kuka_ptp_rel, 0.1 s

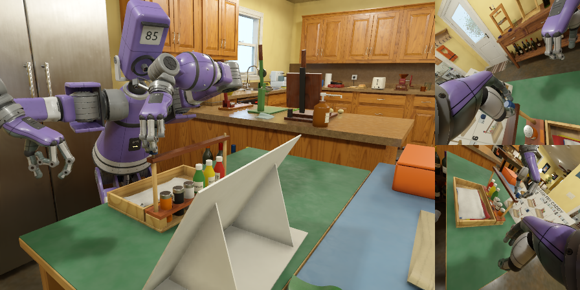R joints 124 80 -73 97 118 -80 -43, 472 -342 184, 0 0 -100, 46 89 0, 38, tips 15 20 124, 24 73 125, 7 74 125, -10 40 66. L joints 143 14 -91 93 80 -65 47, 542 -115 228, 6 -1 -100, -80 60 -6, 13, tips 15 -33 124, 24 -60 125, 5 -62 125, -11 -43 56. Torso joints 323. Base. Camera 1218 -372 424, -80 54 -26, 56 83 1

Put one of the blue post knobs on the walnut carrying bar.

R: GRIP(38.8)
L: PTP_REL {A1 -0.17, A2 -0.04, A3 -0.10, A4 0.00, A5 -0.20, A6 0.12, A7 0.07}
L: GRIP(0.0)
